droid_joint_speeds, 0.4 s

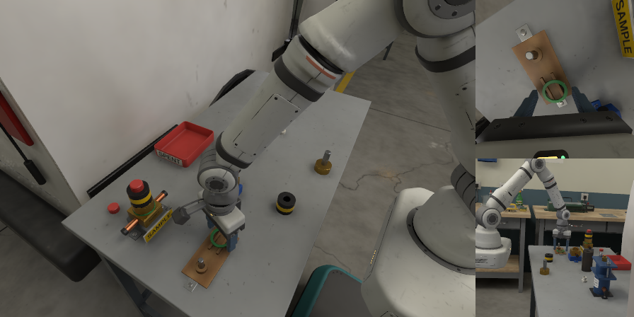R joints -32 37 112 0 31 -42, 481 260 831, 0 -1 -100, 96 -27 0, 68. Torso joints 487. Base. Camera 272 515 1387, 41 -61 -68, -81 -58 3

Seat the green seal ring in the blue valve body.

[0.00, 0.02, 0.00, 0.00, -0.02, 0.00, 0.38, 0.000, 0.000, 0.000, 0.000]
